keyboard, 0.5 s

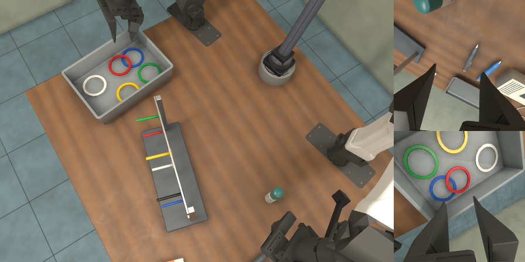R -196 730 539, -29 94 -20, -86 -35 -39, 46. L 199 717 18, -39 92 0, 64 27 -72, 75. Camera 845, 1 94 34, 100 -1 0

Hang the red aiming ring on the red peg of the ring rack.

R> a1 f7 s12 i6 q19 j4 x19
